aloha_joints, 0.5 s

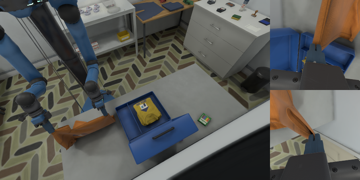R joints -16 13 113 -4 -94 -83, 580 -92 1128, 52 7 -85, 84 11 53, 2. L joints -2 2 112 -5 -86 -81, 538 216 1039, 46 7 -88, -87 -12 -47, 2. Torso joints 842. Base. Camera 938 368 1823, -54 11 -83, 30 95 -8
[-0.041, 0.032, 1.946, -0.085, -1.497, -1.405, 0.02, -0.276, 0.233, 1.967, -0.076, -1.649, -1.457, 0.02, 0.842, 0.000, 0.000, 0.000]

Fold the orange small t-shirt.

[-0.035, 0.057, 1.871, -0.082, -1.443, -1.411, 0.00, -0.274, 0.251, 1.895, -0.077, -1.596, -1.451, 0.00, 0.842, 0.000, 0.000, 0.000]
